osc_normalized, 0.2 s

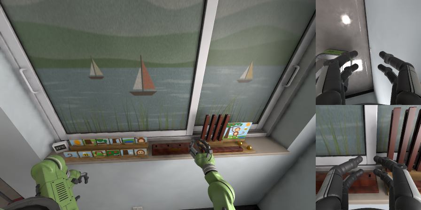R 624 -63 1010, 94 34 0, 34 -94 0, 25, tips 18 -20 147, 18 20 146, -18 20 146, -18 -20 146. L 290 519 839, 17 3 -98, 96 20 17, 50, tips 18 33 146, 18 -33 147, -18 -33 147, -18 33 147. Base. Camera 120 27 1496, 86 25 -45, 28 -96 0

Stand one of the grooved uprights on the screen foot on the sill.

[0.039, -0.041, -0.007, 0.000, 0.000, 0.000, 0.60, 0.000, 0.000, 0.000, 0.000, 0.000, 0.000, 0.000, 0.000, 0.000, 0.000, 0.000, 0.000, -0.003, 0.000, 0.001, 0.000, 0.000, 0.000, 0.21, 0.000, 0.000, 0.000, 0.000, 0.000, 0.000, 0.000, 0.000, 0.000, 0.000, 0.000, 0.000, 0.000, 0.000, 0.000]
